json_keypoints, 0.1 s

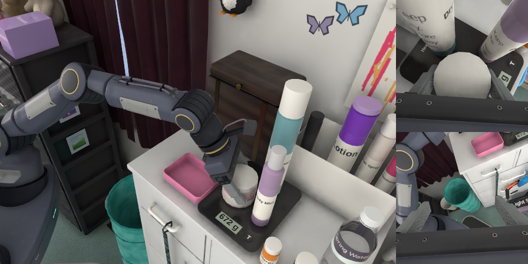R 278 -123 265, 43 55 -72, 54 -79 -28, 110. L 717 -41 61, 53 -18 -83, -32 -95 0, 78. Camera 583 -484 609, 4 75 -66, 100 -3 2
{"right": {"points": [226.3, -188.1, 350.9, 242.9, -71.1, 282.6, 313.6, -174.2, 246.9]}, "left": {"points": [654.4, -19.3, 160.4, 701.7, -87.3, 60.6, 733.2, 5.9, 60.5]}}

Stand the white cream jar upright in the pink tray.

{"right": {"points": [226.1, -188.1, 350.9, 242.8, -71.1, 282.6, 313.5, -174.2, 246.9]}, "left": {"points": [654.2, -19.1, 160.3, 703.1, -83.0, 60.8, 731.8, 1.8, 60.6]}}
